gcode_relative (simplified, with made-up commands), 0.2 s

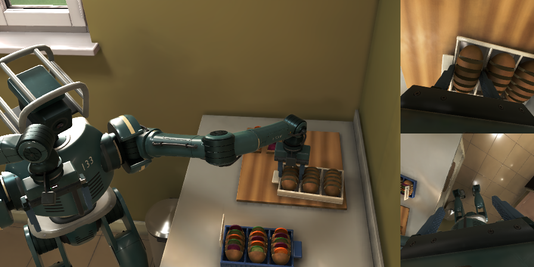R 347 -57 377, 0 0 -100, 0 -100 0, 110. L 273 679 51, -1 1 -100, 71 70 0, 58. Base. Camera 1137 -95 1136, -70 36 -62, 50 86 -7

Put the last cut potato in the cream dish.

T2 G91 G1 X-0.2 Y0.7 Z-0.9 A0.0 B0.0 C0.0 S67.6
